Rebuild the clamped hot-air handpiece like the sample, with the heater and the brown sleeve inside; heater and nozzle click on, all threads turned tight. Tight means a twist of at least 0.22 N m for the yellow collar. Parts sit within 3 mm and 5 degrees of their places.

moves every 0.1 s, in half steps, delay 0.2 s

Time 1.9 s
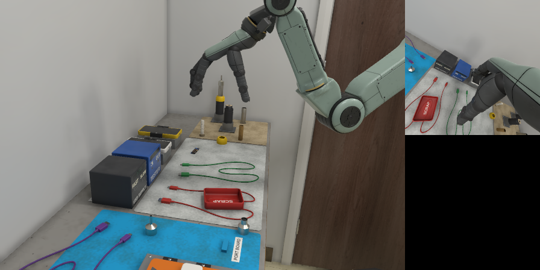C520 R510548459500600500406500534115t519487648i527625649m505626650r484626645e591559464

hold
Rm500498500
Ri497500500m500477498r500488501
Ri495500500m501448482r500451492
Ri493500499m502435455r502430465
Rm502452449r503439437
Rm502479463r504470444
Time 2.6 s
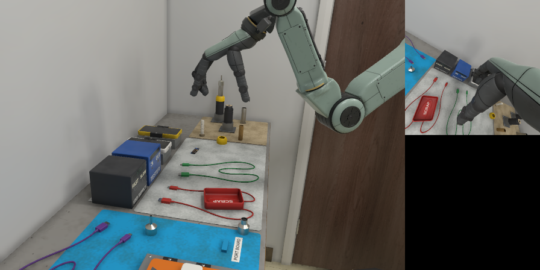C520 R510548459500600500406500534100t519487648i524624649m506587641r483594644e591559464

hold
Rm501498492r500500491
Ri499500500m500499494r500500497
R499504511t500503501i500497500
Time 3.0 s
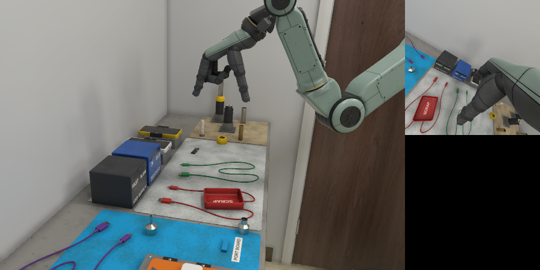C520 R510548459500600500406500534081t520487647i520621650m508553595r487548581e591559464

R499510530t500507501i500494500
R495520554t500510501i500491500
R492528576t500511501i500491500
R492534590t500511500i500490500
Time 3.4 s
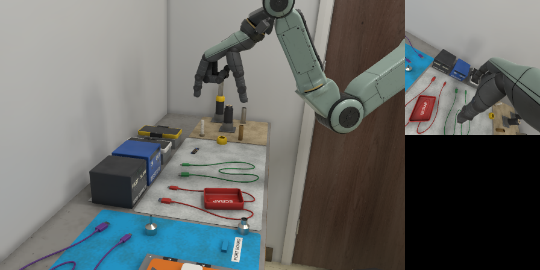C520 R510549463500600500406500534073t520492649i520615650m508552590r487548580e592560466

R492536597t500511500i500489500
R492536597t500510500i500489500
R492536597t500510500i500489500
R492536597t500510500i500489500
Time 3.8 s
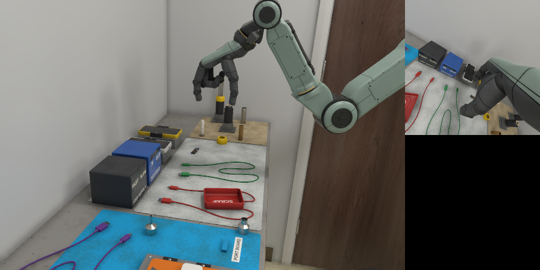C520 R508558485500600500406500534050t520507649i520601650m508552590r487548580e595565480

R491538599t500509500i500489500
R491536599t500509500i500489500
R492536597t500510500i500495500
R492536597501502502500t500510500i500494500
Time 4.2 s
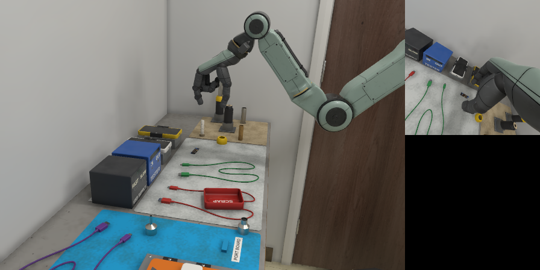C520 R506565504500600500406501534035t520517649i520589650m508552589r487548580e597567489

R492536597t500510500i500496500
R492536597t500505499i501490499
R492536597500502500500t502520494i504476493m500500497r500501497
R490536597t500501500i499500500m500501500r500501500
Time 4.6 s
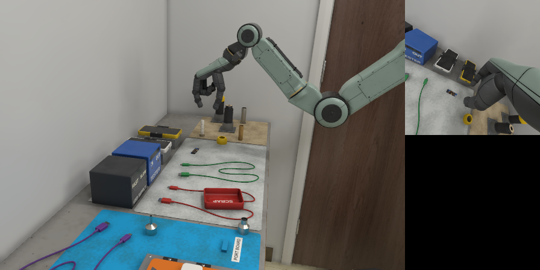C520 R504573525500600500406500534020t520528649i520582650m508552589r487548580e600567500

R490534597502502501500t500499501i499507501r500500501
R491536595m500500502
R491538588t499497501
R493536571501502502500
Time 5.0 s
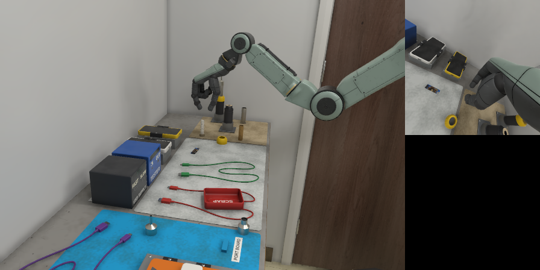C520 R501581547501600500406501535013t520533648i521578650m508553589r487549579e600565510

R496532547
R497522524
hold
R500500500
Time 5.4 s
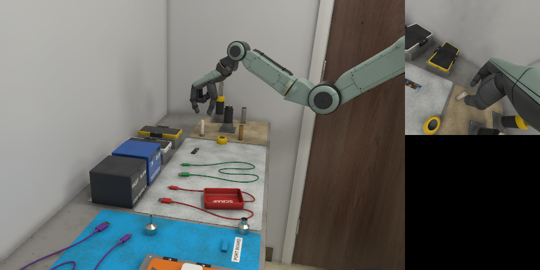C520 R500589561501600499407501536016t519531649i521580650m508552590r487548580e601562517

hold
hold
hold
hold
R499514498t500504500i500499500
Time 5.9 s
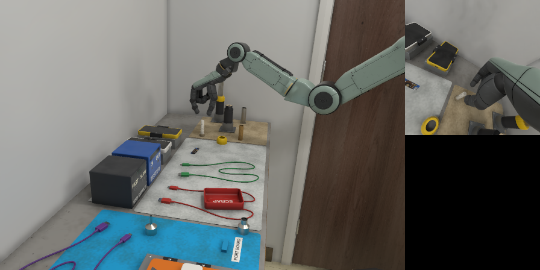C520 R500589561500600500407500536016t519531649i521580650m508552590r487548580e601562517

R501530498t500503499
R501542498t500508498i500495499m500500499r500500499
R502546499t500502500i499500500m500501500r499500500
R500536500i500498501m500501500
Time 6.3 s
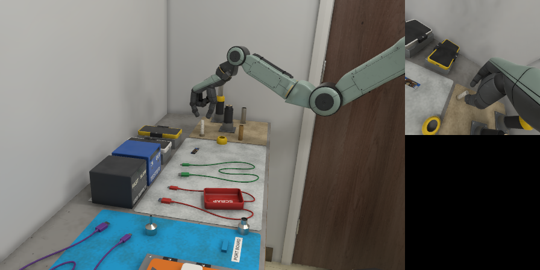C520 R500595561500600500407500536011t519535648i521579650m508552589r487548580e603564516

R500524500t501503499i501496499m500500499r500500499
R499512498t500499500i500500501m500499500r501500500
R501506498t500503500i500498500
Ri500498501m500500501r500500501
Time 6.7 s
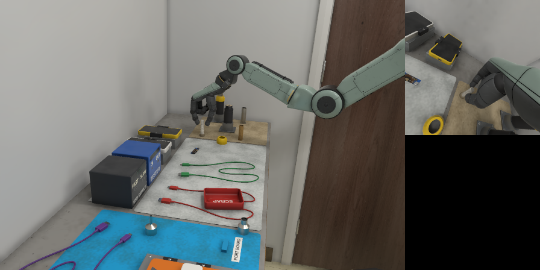C520 R500601561500600500407500536007t520538648i521576649m508553589r487548579e604565515

Ri501494500
Rt500503500i501494500
Rt500504500i501494500
Ri500494500
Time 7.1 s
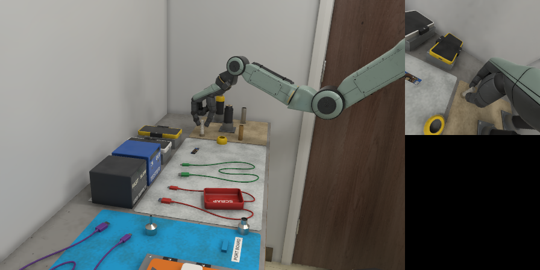C520 R500601561500600500407500536004t520540648i522572650m508552590r487548580e604565515

Rt500503499i500495498
Rt501511496i502487495m500500497r500500497
Rt502520493i503480492m500499496r500500496
R500498500t503522492i504479491
